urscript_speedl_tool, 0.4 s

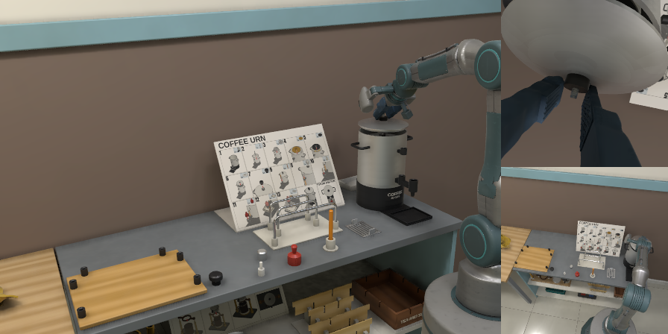R 414 410 1659, -19 63 76, -97 -1 -24, 27. Base. Camera 1550, -1 33 94, 100 4 0

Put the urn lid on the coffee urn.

speedl(in_tool([0.030, 0.000, 0.027, 0.03, 0.00, -0.03]), a=5)
rq_move(255)
set_base([0.000, 0.000, 0.000])
